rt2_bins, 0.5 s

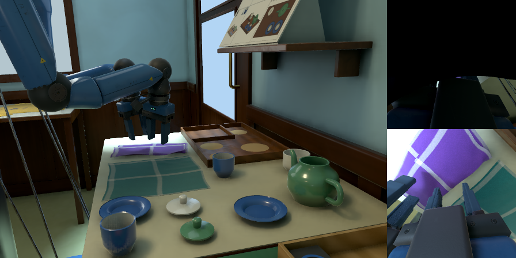R 422 31 821, -6 18 -98, 71 -68 -17, 45. L 363 106 820, 13 4 -99, -90 -42 -13, 45. Base. Camera 334 -937 1088, 20 95 -24, 98 -22 -3

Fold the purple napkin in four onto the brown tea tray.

0 112 138 129 109 118 196 133 150 150 128 107 138 59 133 128 128 128
